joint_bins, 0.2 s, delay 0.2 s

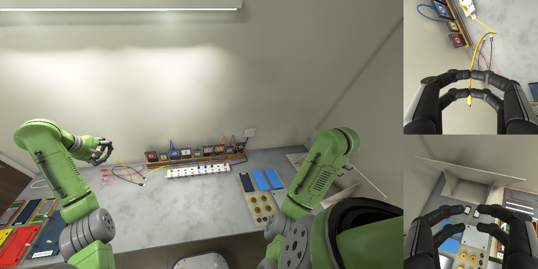R joints 45 -16 69 88 29 -131 157, 357 -588 331, 16 -62 -77, -97 -26 1, 20, tips 19 -18 131, 18 18 131, -18 18 130, -18 -18 131. L joints 28 2 68 65 86 -154 19, 556 359 321, 42 -13 -90, -76 48 -43, 0, tips 19 6 131, 18 -6 131, -18 -9 130, -18 6 130. Torso joints 808. Base. Camera 114 -13 808, 71 -11 -69, -15 -99 0

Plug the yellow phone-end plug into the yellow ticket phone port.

127 127 129 129 128 127 129 41 128 128 128 128 128 128 128 128 128 128 128 128 129 129 127 128 128 128 127 0 128 128 128 128 128 127 128 128 128 128 128 128 128 128 133 128
